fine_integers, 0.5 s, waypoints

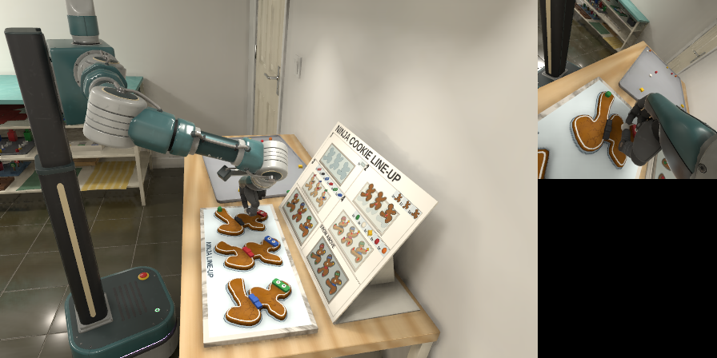R 318 -504 43, 0 1 -100, 19 98 1, 3, tips 17 33 107, 19 58 109, 6 45 64, -10 42 57, -22 41 52. Base. Camera -67 -1187 554, 48 74 -46, 85 -52 5
31762,-50370,4327,-3052,-31231,-184,307,1727,3314,10659,1860,5764,10889,622,4477,6410,-1030,4162,5740,-2155,4101,5228,0,0,0

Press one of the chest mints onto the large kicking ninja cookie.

31635,-50773,2004,-2988,-31210,-91,0,1702,3607,10440,1939,5234,10614,624,4485,6412,-1049,4185,5713,-2118,4098,5223,3,-2,1
